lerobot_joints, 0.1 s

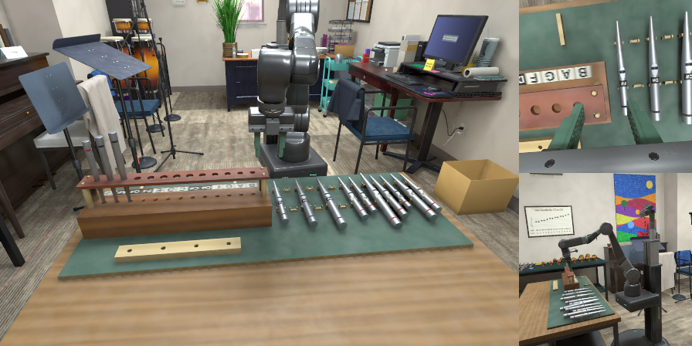R joints 19 33 65 -2 91 -10, 519 -233 209, -16 1 -99, 15 99 -2, 50. Torso joints 359. Base. Camera 1214 -416 541, -85 19 -48, 22 98 0
{"j1.pos": 18.6, "j2.pos": 32.9, "j3.pos": 65.1, "j4.pos": -2.5, "j5.pos": 90.6, "j6.pos": -9.9, "grip.pos": 46, "t1.pos": 359.1, "forward.pos": 0.0, "left.pos": 0.0, "turn_left.pos": 0.0}

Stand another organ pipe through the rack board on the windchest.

{"j1.pos": 14.9, "j2.pos": 37.4, "j3.pos": 60.9, "j4.pos": -2.3, "j5.pos": 98.5, "j6.pos": -7.0, "grip.pos": 46, "t1.pos": 359.1, "forward.pos": 0.0, "left.pos": -0.2, "turn_left.pos": 0.0}
